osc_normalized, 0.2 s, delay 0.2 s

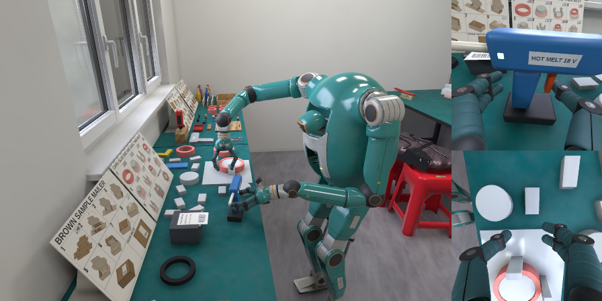R 490 -202 110, 6 17 -98, 97 -23 2, 50, tips 0 -34 146, 12 33 147, -12 33 147. L 511 63 85, 88 -39 -27, -41 -91 1, 78, tips 0 48 145, 12 -47 146, -12 -47 146. Base. Camera 805 1097 761, -22 -89 -39, -97 26 -4

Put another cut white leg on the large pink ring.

[0.075, 0.132, -0.057, -0.241, 0.071, -0.026, 0.21, 0.000, 0.000, 0.000, 0.000, 0.000, 0.000, 0.000, 0.000, 0.000, 0.000, 0.000, 0.000, 0.000, 0.000, 0.000, -0.19, 0.000, 0.000, 0.000, 0.000, 0.000, 0.000, 0.000, 0.000, 0.000, 0.000, 0.000, 0.000]
